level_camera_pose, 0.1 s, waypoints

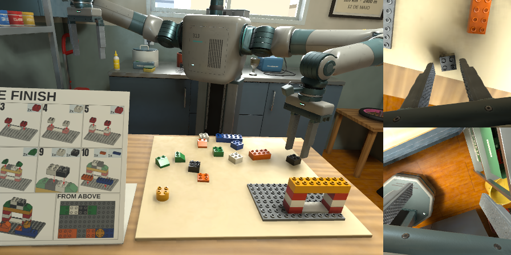R -402 128 991, 0 100 0, -90 0 44, 128. L 348 342 664, 0 100 0, -45 0 89, 47. Base. Camera 399, 2 39 92, 100 -5 0
R400532498500600500410500544128 L587586416500600500455500589047 B500500500

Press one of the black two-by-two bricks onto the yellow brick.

R399532498500600500410500544128
